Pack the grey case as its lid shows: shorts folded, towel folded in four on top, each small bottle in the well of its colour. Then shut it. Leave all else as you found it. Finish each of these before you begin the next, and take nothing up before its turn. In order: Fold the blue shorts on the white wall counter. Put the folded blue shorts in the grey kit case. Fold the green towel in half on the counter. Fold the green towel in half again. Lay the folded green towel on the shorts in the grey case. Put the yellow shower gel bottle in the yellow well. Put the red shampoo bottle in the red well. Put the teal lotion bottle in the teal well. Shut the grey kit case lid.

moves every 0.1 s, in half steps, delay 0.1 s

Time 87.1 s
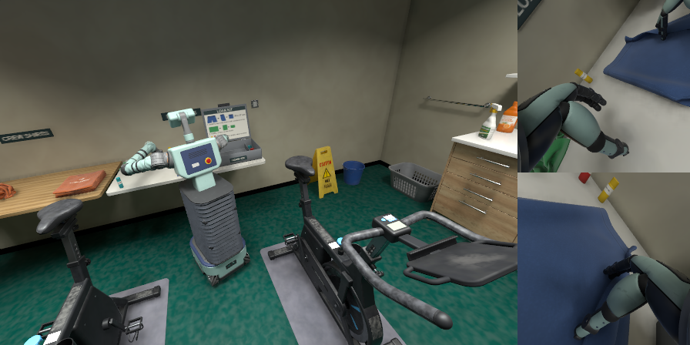C528 R327706729499600503455497589081t512489603i518588605m503590605e409659731 L267685700500600509503509400065t513500604i518422605m504422605e247662604

R522496509
R516498508
R511498505
L501496498
hold
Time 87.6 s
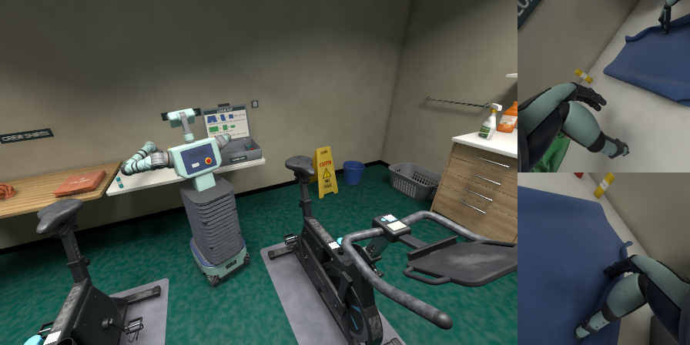C528 R332706732499600503455497589081t512489603i518588605m503590605e415658731 L267685700500600509503509400065t513500604i518422605m504422605e247662604

hold
hold
hold
hold
hold
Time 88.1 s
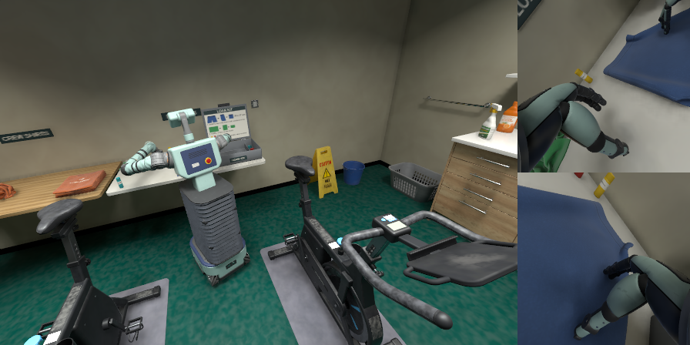C528 R332706732499600503455497589081t512489603i518588605m503590605e415658731 L267685700500600509503509400065t513500604i518422605m504422605e247662604

hold
hold
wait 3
R506494499500502500500t500505501i500495500m500494500 L510502504500496500500
R509492496500504500500t500510501m500489500 L520506510500492500500
R510490495502504501500t500508501i500496500m500494500 L531512518497488501500e515516533
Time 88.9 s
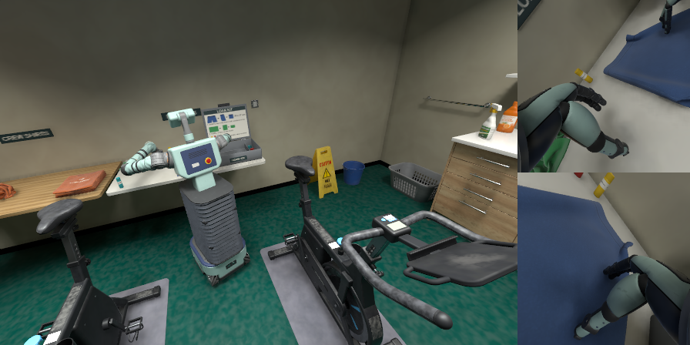C528 R332706732499600503455497589081t512491604i518586605m503588605e415658731 L268686700500600509504509400065t513500604i518422605m504422605e247662605

R512486496502506501500t500506500i500501499m500495500 L540516523496486500500
R514486497500506500500m500497500 L543518525496484500500
R515488495498506499500i500503498 L543518525497484501500
R513488494500508500500t500507500i500502499m500497500 L542520524497484501500
R516488494500506500500t500500501i500506498m500499500 L541520521498484499500
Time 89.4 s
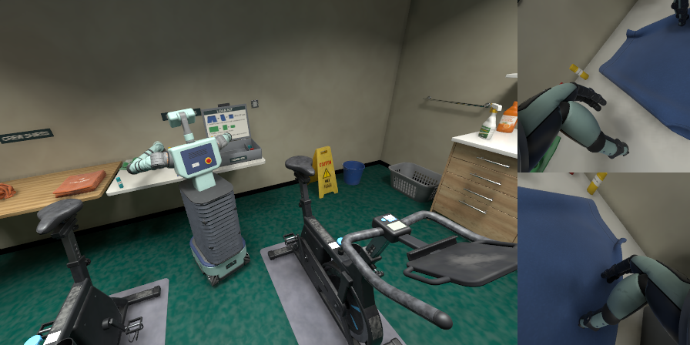C528 R335703731499600503460497592066t513500604i517579607m503579605e416656732 L278691706499600505518505402065t513500604i518422605m504422605e252665615

R516492494500506500500t500499500i500504498 L541522517498486499500
R519494493500508500500t500497500 L541522514498490499500
R523498491500508500500 L537526512498494499500
R525502490500510500500 L534530510
R521502492498508499500 L529526507
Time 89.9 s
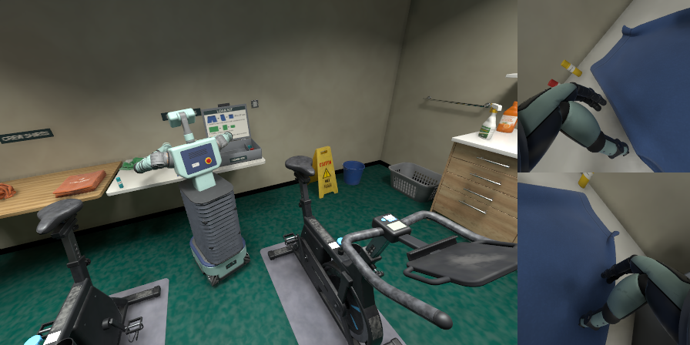C528 R340702729499600503466497594065t512501605i517579607m503578605e419654732 L289698712499600502529502404065t513500604i518422605m504422605e259669624

R516500494498506499500t500503500i501506498m500499500 L521516504
Rt501512500i500499500m500496500 L512506500
Rt501522499i500492501m500493500 L504500498
Rt500496499i500506498m500502500
Ri501508497
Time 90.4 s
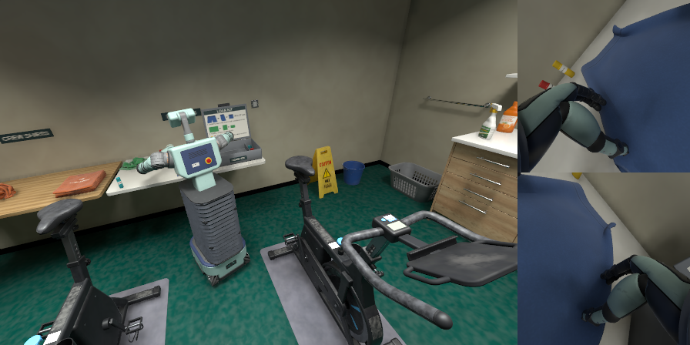C528 R344703728499600502471498596050t513512605i517575608m503574605e421654732 L294703713499600502529503404065t513500604i518422605m504422605e261672626

Rt500487500i501509497
Rt500494500i500505498
Ri500504498 L499496497
Ri500504498
Rt500503500i500506498m500499500 L499496497
Rt500512500i500501500m500496500
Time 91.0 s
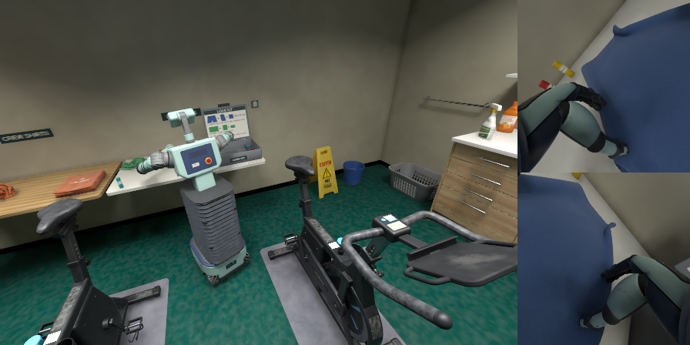C528 R344703728499600502471498596066t513500604i517579607m503578605e421654732 L293703713499600502529503404065t513500604i518422605m504422605e261672626

Rt501520500i500494501m500493500
Ri500492501
R501498498t500489500i500500498m500504500 L499500497
R501502498 L499504497
R501508498 L501508498
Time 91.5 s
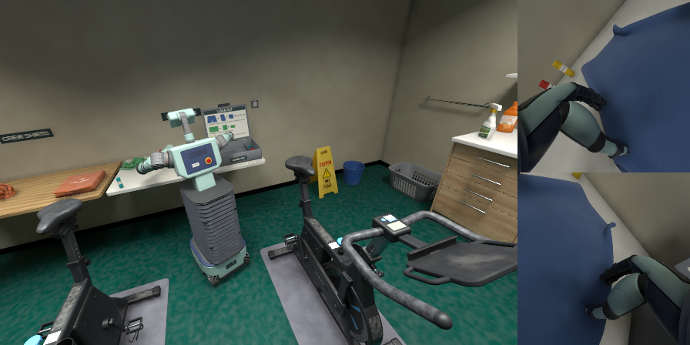C528 R344703728499600502471498596052t513510605i517575607m503575605e421654732 L293703713499600502529503404065t513500604i518422605m504422605e261672626

R500514496 L501514498
R500516496 L501514498
R501512498 L501510498
L499508497
R499500497 L499504497
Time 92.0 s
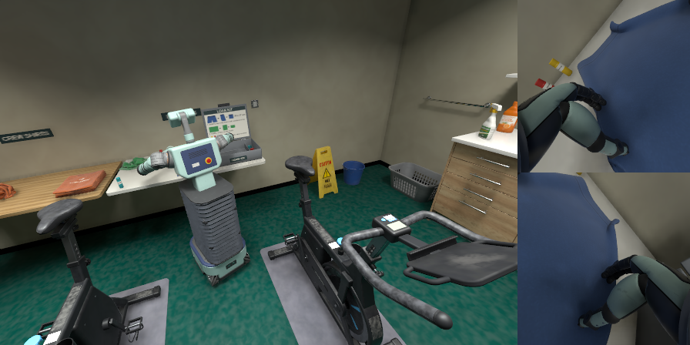C528 R344707728499600502471498596065t513500605i517578605m503578605e421656731 L293707713499600503529503404065t513499604i518422605m504422605e262674626

Lm499499501
Lm498499501
Rt499500499
Rt499504499i500495500m500495500 Lt500495500i500505500m499505500
Rt500505500
Rt500507500i500495500m500495500 Lt500495500i500505500m500505500
Rt500507500i500495500m500495500 Lt500494500i500505500m500505500
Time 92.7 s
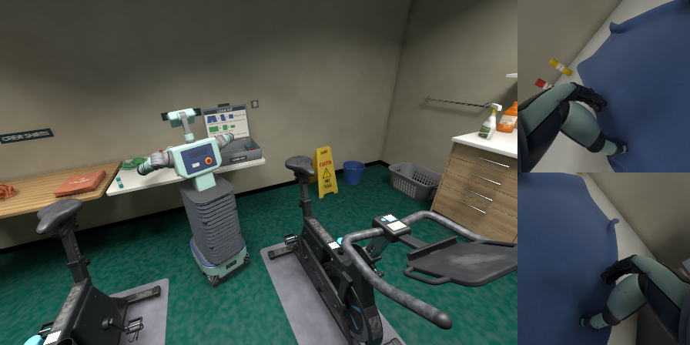C528 R344707728499600502471498596061t513502604i517575605m503575605e421657731 L293707713499600503529503404060t512497604i518425605m504425605e262674626

Ri500495500m500495500 Li500505500m500505500
Rt500506500i500495500m500495500 Lt500494500i500505500m500505500
Rt500506500i500495500m500495500 Lt500494500i500505500m500505500
Rt500506500i500495500m500495500 Li500505500
Rt500506500i500495500m500495500 Lt501495500i500505500m500505500
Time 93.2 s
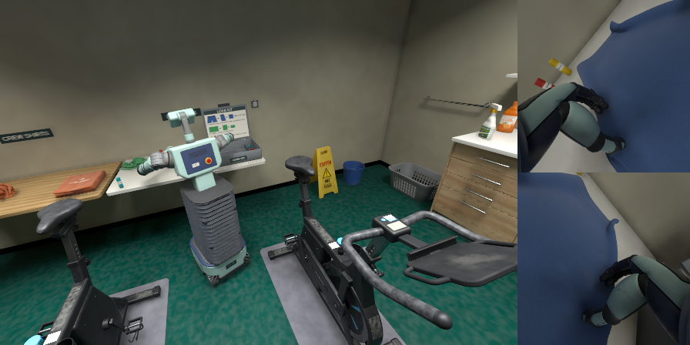C528 R344707728499600502471498596049t513507604i517569605m503569605e421657731 L293707713499600503529503404049t512492604i518432605m504430605e262674626

Rt500506500i500495500m500495500 Lt501495500i500505500
Ri500495500m500495500 Li500505500m500504500
Rt500505500i500495500m500495500 Lt500495500i500505500m500504500
Rt500505500i500495500m500495500 Lt500495500i500505500m500504500
Ri500495500m500495500 Lt500495500i500506500m500504500
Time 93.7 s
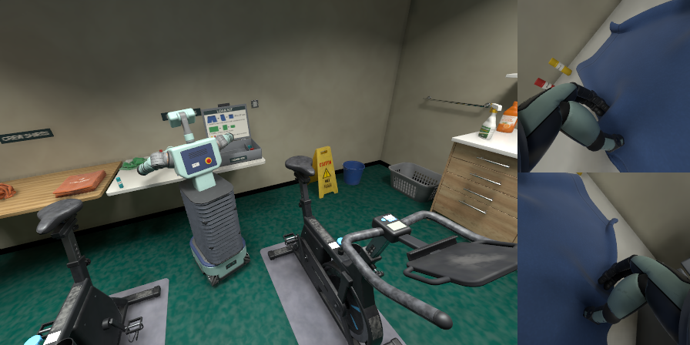C528 R344707728499600502471498596039t513511604i517563605m503563605e421657731 L293707713499600503529503404040t512489604i518438605m504435605e262674626

Rt500505500i500495500m500495500 Lt500495500i500506500m500504501
Rt500505500i500494500m500495500 Lt500495500i500506500m500504501
Ri500494500m500495500 Lt500495500i500507499m500504500
Rt500505500i500494500m500495500 Lt500495500i500507499m500505500
Rt500505500i500493500m500495500 Lt500494500i500507500m500505500
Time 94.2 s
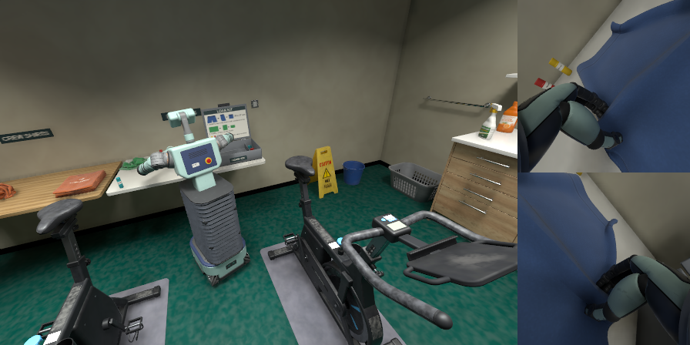C528 R344707728499600502471498596028t513515604i517556606m503556605e421657731 L293707713499600503529503404030t512485605i518445606m504440605e262674626

Rt500505500i500493500m500494500 Lm500505500
Rt500506500i500492499m500494500 Lt500494500i500507500m500505500
Rt500507500i500491499m500494500 Lt500493500i500508499m500505500
Ri500492499m500494499 Lt500492500i499509499m500505500
Rt500502499i500492498m500493499 Lt500496500i499507499m500505500
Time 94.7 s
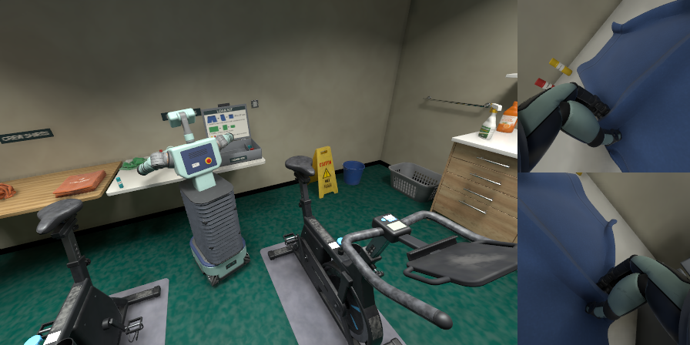C528 R344707728499600502471498596018t513517605i518548606m503549606e421657731 L293707713499600503529503404020t512482605i518451607m504447605e262674626

R500502500i500492498m500494499 Lt500497499i499503499m500506500
Rm500494499 Lm500506500
R501502498m500494500 Li500501499m500507499
Rt500511499i499496499m500497499 Lt501489498i500507497m500503498
Rt502524494i498488494m501493496 Lt502475493i499515493m500506496
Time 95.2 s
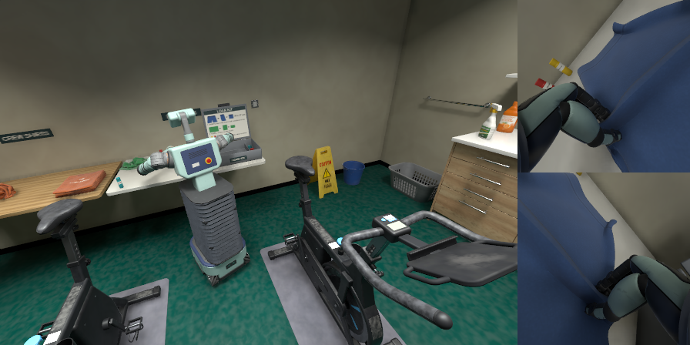C528 R344707728499600502471498596013t513516605i518541605m503542606e421657731 L293706713499600503529503404015t512483605i517457606m504452606e262674626

Rt503536487i497481489m501489493 Lt504464487i497521489m500509495
Rt504537484i497480488m501488493 Lt504464484i497522487m500509495
Rt504535485i497481489
Rt504535484i497480488 Lt504465483i496523486m501510495
Rt504537483i496480487m501487493 Lt504465483
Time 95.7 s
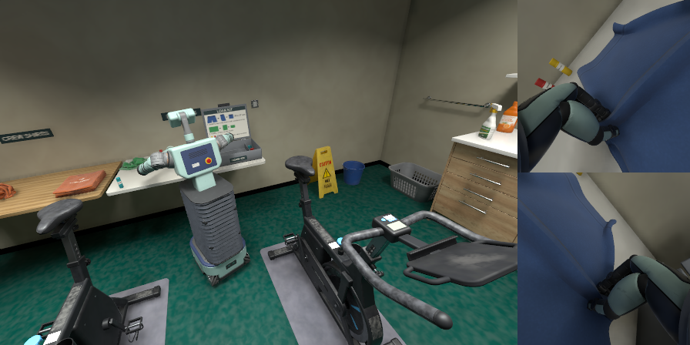C528 R344707728499600502471498596004t513522604i517537604m504539604e421657731 L293706713499600503529503404006t513476604i518460605m503456604e262674626

Lt504464483
Rt504538483 Lm499510495
Ri496480487
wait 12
R501504498
hold
hold
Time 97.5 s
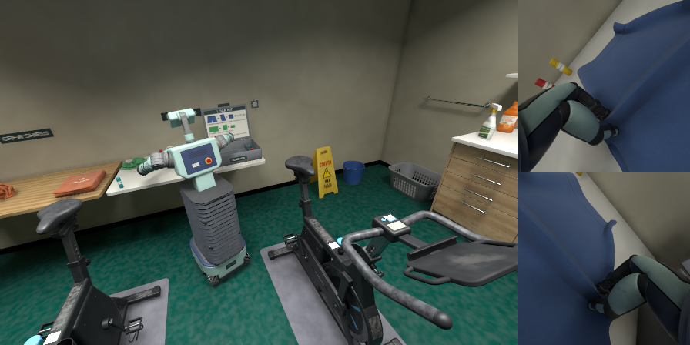C528 R343707728499600502471498596003t513522605i518537604m504538605e421657731 L293706713500600503529503404005t513476604i518460605m507457604e262674626

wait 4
R502496501 L499498497
R503488499 L499490497
R501478498 L499478497
R499468497 L499466497
R502462497 L502462497
R502462497 L502464497
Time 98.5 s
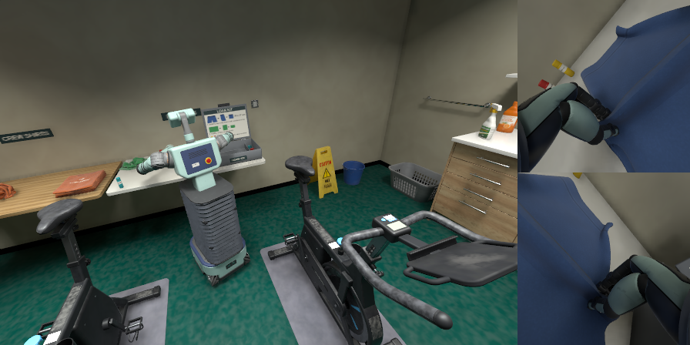C528 R343703728499600502471498596003t513523605i518538604m504538605e421654732 L293702713499600503529503404004t513475604i518459605m507457604e261672626

R500464496t504538482 L500464496
R499464497 L499464497
R501464498 L499464497
R502462497 L502464497
R502464497 L502464497
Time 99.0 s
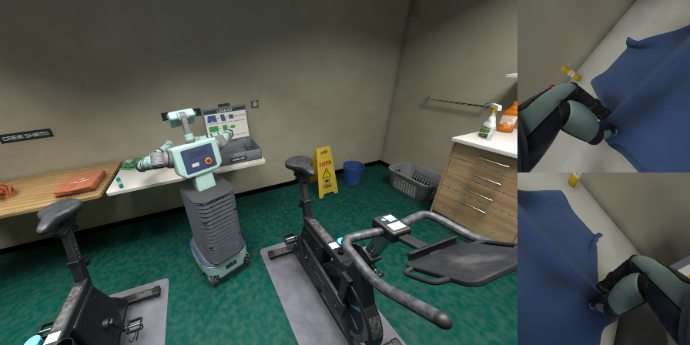C528 R344693728499600502471498596003t513523605i518538604m504538605e421647733 L293693713499600503529503404004t513475604i518460605m507457604e260667628

R499466497 L501464498
R499470497 L499472497
R501478498 L499478497
R501488498
hold
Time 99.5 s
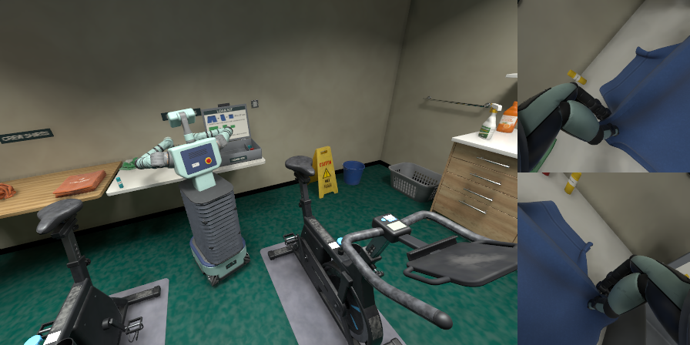C528 R344685728499600502471498596003t513523605i518538604m504538605e420642733 L293685713499600502529503404004t513475604i518460605m507457604e259662630

hold
hold
R500486496503500499500 L500486496502500501500
R500472496504500500500 L500472496503500502500
R500460496506500502500 L502460497506500502500
R502452497506500502500 L502450497506500502500
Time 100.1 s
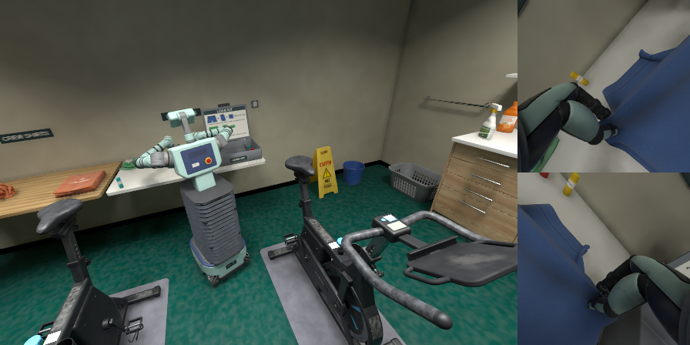C528 R344683728499600504471496596003t513523605i518538604m504538605e420640733 L293683712499600504529504404004t513475604i518460605m507457604e259661630

R502446497508500503500 L500446496506500502500
R500446496508500503500 L500446496508502503500
R499446497506500502500 L500446496508502503500
R499446497506500502500 L499446497506500502500m497510495
R502446497508500503500 L501448498506500502500
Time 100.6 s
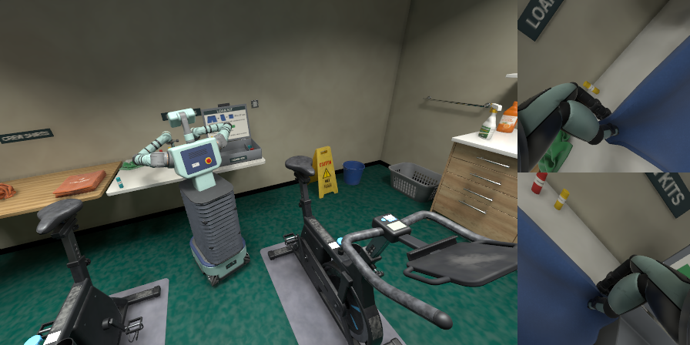C528 R344669728497599510471489595003t513523605i518538604m503538605e420631732 L293669712497599511529511405004t513475604i518459605m507457604e257654630

R502446497508500503500 L502448497508500503500t504464483
R500448496508500503500 L502448497508500503500
R500448496508500503500 L500448496508500503500
R500450496506498502500 L500448496508498503500
R502450497506496502500 L502450497508498503500t504464482
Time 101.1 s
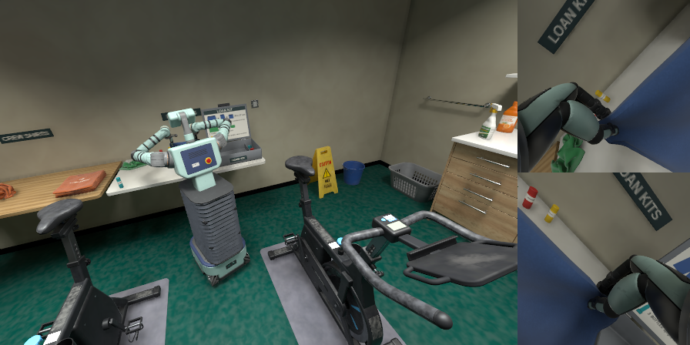C528 R344655728495598517472482594003t513523605i518538604m503538605e420621731 L293655712495598517529518406004t513475605i518459605m507457605e257646631

R504450500508494503500e507498500 L507452497507494504500
R506452506508490503500e513508501 L509452496507488504500
R510456511508486503500 L515454498505486503500
R513454513507486504500 L523454498505488503500
R515456517505488503500 L528456497507488504500
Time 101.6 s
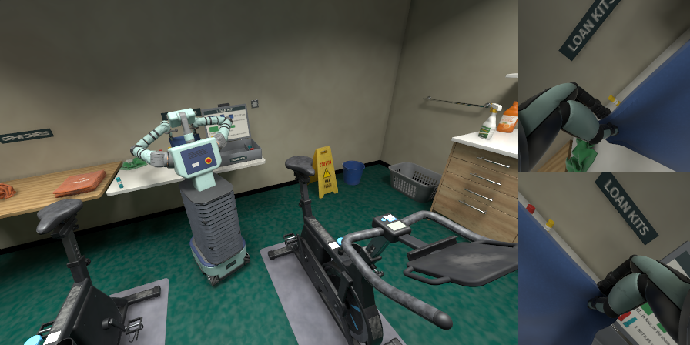C528 R345642730491597523465475590003t513523605i518539604m503538605e424619729 L295642713490597523536525410004t512474604i518459605m507457605e259636634

R517456522507488504500 L528454497508486503500e522464521
R517456525507486504500 L530456498506486502500i495524485e526464523
R519456526508486503500 L532456499505488503500
R519456526508488503500 L533456500507488504500
R519456526507488504500 L534456498507486504500
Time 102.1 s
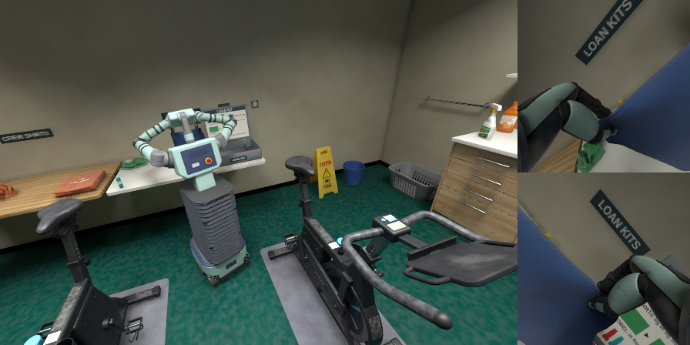C528 R349631737485595527454469583003t514523605i518539604m503538605e434622728 L303631713484595526546531417004t512474604i519459605m507456605e265624639

R518456523507486504500 L533456497508486503500
R517458522506486502500 L531458496506488502500
R513464517506490502500 L524466496503490502500
R508474510505494503500 L514474497503494502500m497512493
R503484502 L508484495
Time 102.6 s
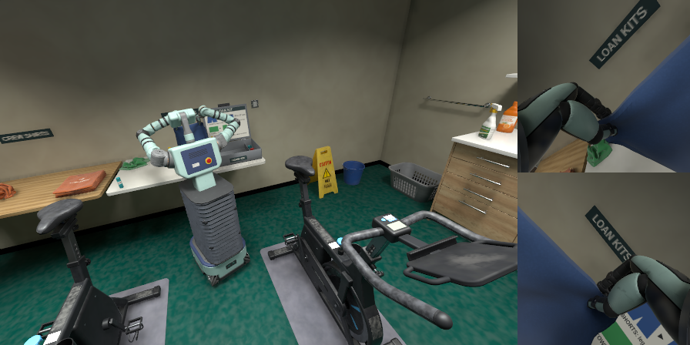C528 R354620744479593530446463575002t514523605i518539604m503538605e441623726 L311621713478593529555536425004t511474604i519459605m508456605e274610642

L500492496502498501500
R499496497
hold
hold
hold
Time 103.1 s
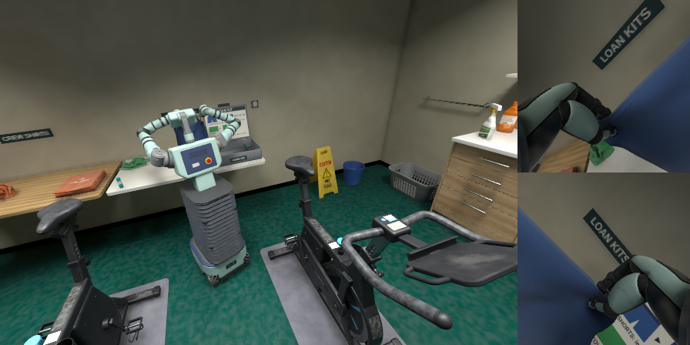C528 R354619745478592531445462574002t514523605i518539604m503538605e441623725 L312619714477593530556537426004t511474604i518459605m501457605e276608642

hold
hold
hold
hold
hold
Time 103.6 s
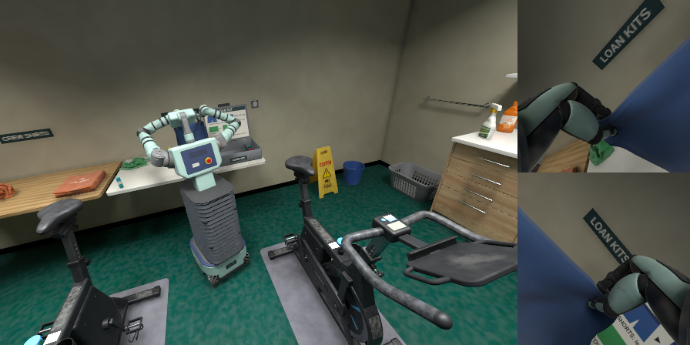C528 R354619745478592531445462574002t514523605i518539604m503538605e441623725 L312619714477593530556538426004t511474604i518459605m501457605e276608642

hold
hold
hold
B499495492
B498485477
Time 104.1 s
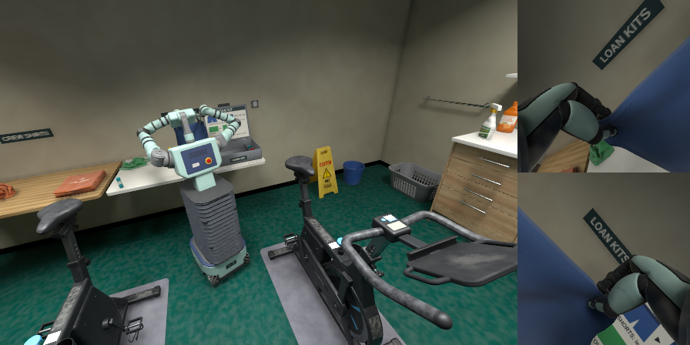C528 R354619745478592531445462574002t514523605i518539604m503538605e441623725 L312619714477593530556538426004t511474604i518459605m501457605e276608642

B497475461
B496468448
B495462439
B494460436
R499494493500498500500 B494461438
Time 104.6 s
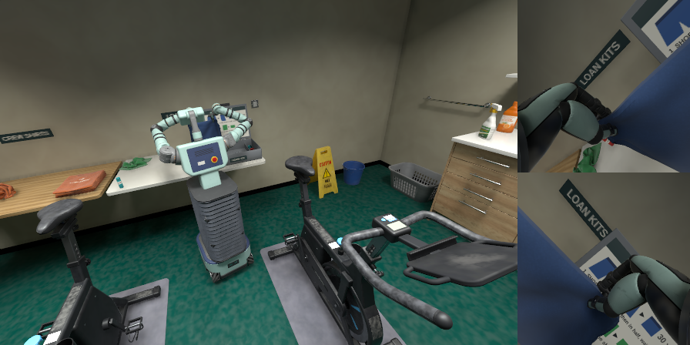C528 R391619754483593534458462582002t514523605i518539604m503538605e474623720 L344619730482593533543537418004t511474604i519459605m501457605e297608665

B495466445
B496473457
B498483473
hold
hold
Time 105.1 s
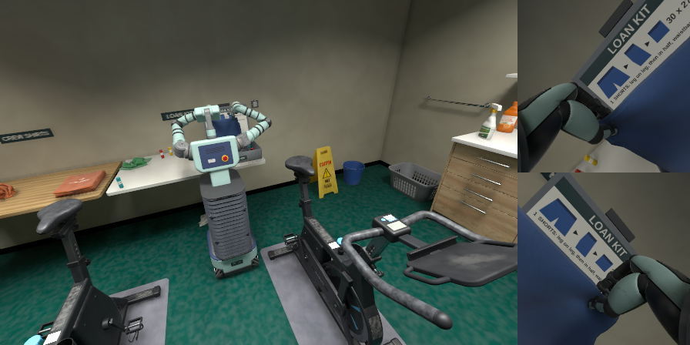C528 R435619757488593536473462589002t513523605i518539604m503538605e508623709 L384619742488593536527538411004t512474604i519459605m501457605e324608687

hold
hold
hold
hold
hold
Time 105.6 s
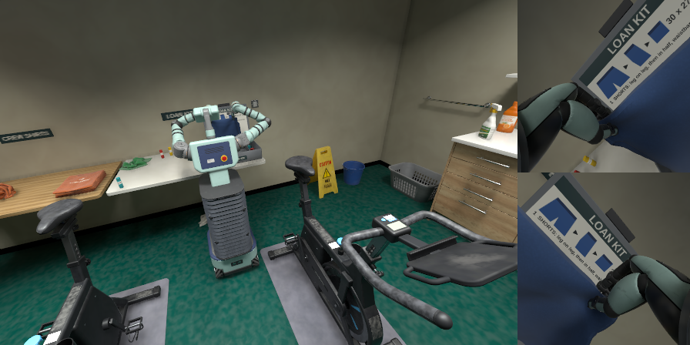C528 R433619757489593536473462589002t513523605i518539604m503538605e509623709 L383619742489593536527537411004t512474604i519459605m501457605e325608687

hold
hold
hold
hold
hold
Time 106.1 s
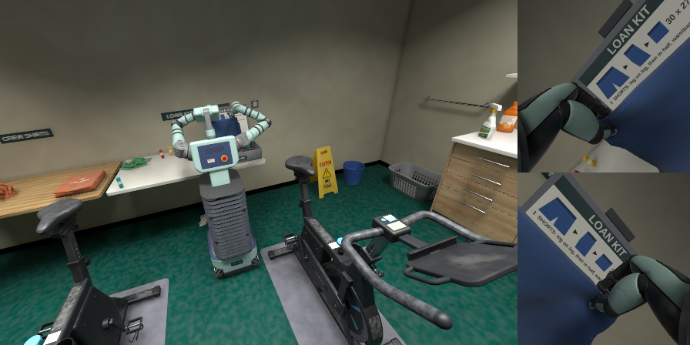C528 R433619757489593536473462589002t513523605i518539604m503538605e509623709 L383619742489593536527537411004t512474604i519459605m501457605e324608687

E494497
E479488
E464480
E463479
hold
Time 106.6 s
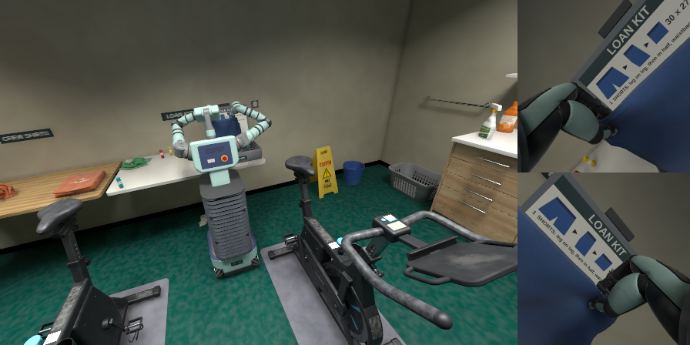C528 R433619757489593536473462589002t513523605i518539604m503538605e509623709 L383619742488593536527538411004t512474604i519459605m501457605e324608687

hold
hold
hold
hold
hold
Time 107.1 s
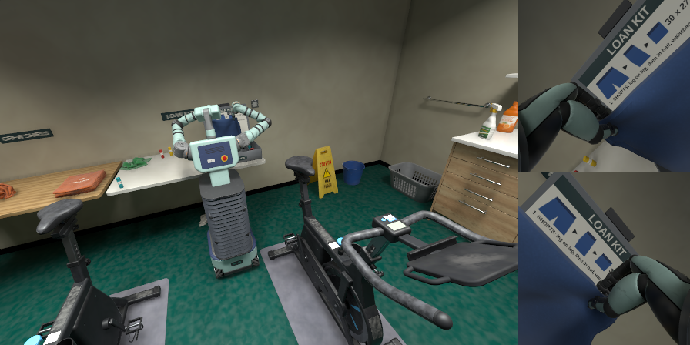C528 R433619757489593536473462589002t513523605i518539604m503538605e509623709 L383619742488593536527538411004t512474604i519459605m501457605e325608687

hold
hold
hold
hold
hold
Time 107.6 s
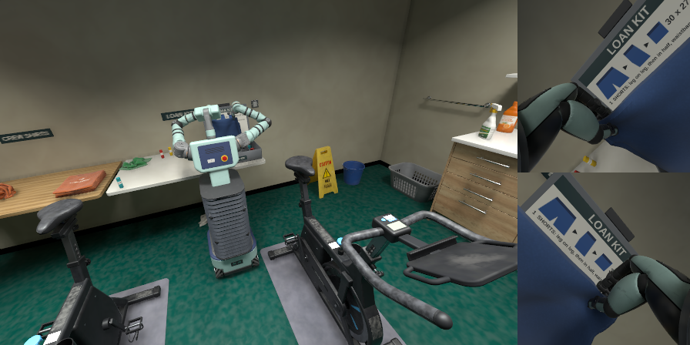C528 R433619757489593536473462589002t513523605i518539604m503538605e509623709 L383619742488593536527538411004t512474604i519459605m501457605e325608687

hold
hold
hold
hold
hold
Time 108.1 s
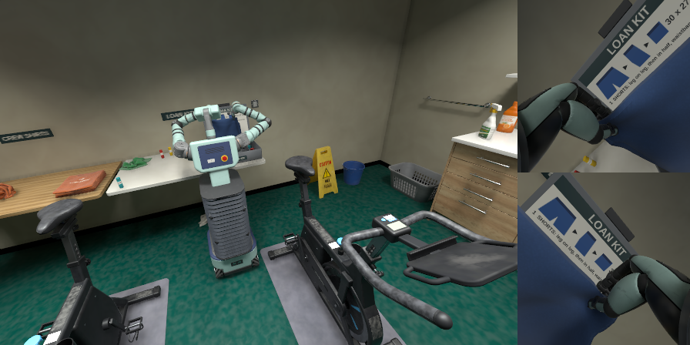C528 R433619757489593536473462589002t513523605i518539604m503538605e509623709 L383619742488593536527538411004t512474604i519459605m501457605e325608687

hold
hold
hold
hold
hold
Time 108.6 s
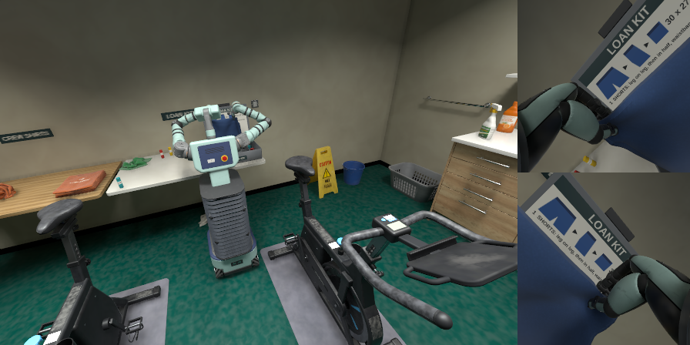C528 R433619757489593536473462589002t513523605i518539604m503538605e509623709 L383619742488593536527538411004t512474604i519459605m501457605e325608687

hold
hold
hold
hold
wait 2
R500500502 L500502502
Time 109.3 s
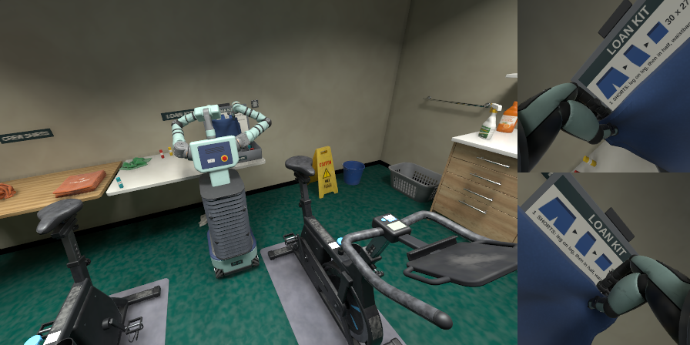C528 R433619757489593536473462589002t513523605i518539604m503538605e509623709 L383619742488593536527538411004t512474604i519459605m501457605e325608687

R500506508498500500500 L500508508498500500500
R501514516496500498500 L501512514496500498500
R503518520496500498500 L501518520496500498500
R503518522496500498500 L503520522496500498500
R503518522496500498500 L503518522496500498500
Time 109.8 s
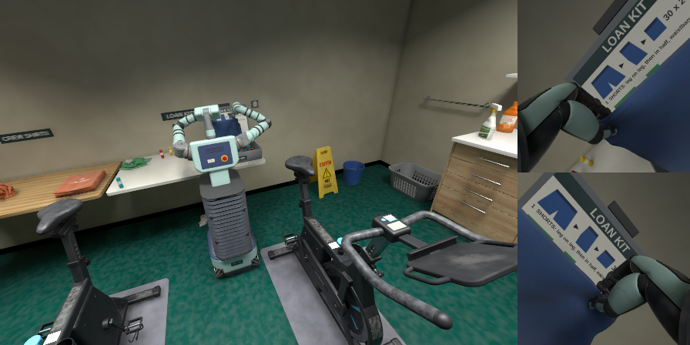C528 R434623761490594534473465590002t513523605i518539604m503538605e509625710 L384623745489594533528535410004t512474604i519459605m501458605e326612689

R503518520496500500500 L503518520496502498500
R503518520496500500500 L503518520496502498500
R501518520494500498500 L501518520496500498500
R501518522494500498500 L501518520496500500500m503510494
R501518522496500498500 L499518520496500500500
